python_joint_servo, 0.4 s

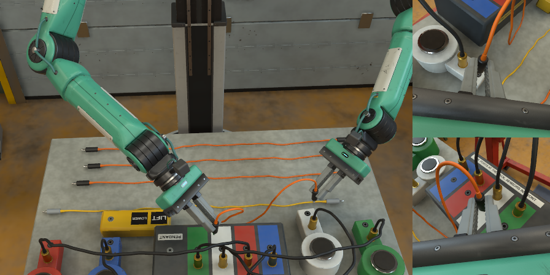R joints 41 19 -57 73 -122 32 -19, 728 -1 160, 52 63 -57, 78 -62 2, 12. L joints 28 50 -56 84 -73 27 -66, 619 257 113, 47 -67 -58, -83 -56 -3, 12. Torso joints 894. Base. Camera 1355 -41 1108, -68 3 -73, 5 100 0
right.servo_j([0.715, 0.337, -0.994, 1.271, -2.133, 0.555, -0.336])
right.gripper.move(0.012)
left.servo_j([0.497, 0.875, -0.974, 1.474, -1.277, 0.475, -1.150])
left.gripper.move(0.012)
torso.move(0.894)
base.move(0.000, 0.000, 0.000)

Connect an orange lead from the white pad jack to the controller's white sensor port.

right.servo_j([0.713, 0.273, -1.002, 1.123, -1.996, 0.428, -0.488])
right.gripper.move(0.000)
left.servo_j([0.435, 0.788, -0.888, 1.372, -1.166, 0.489, -1.324])
left.gripper.move(0.000)
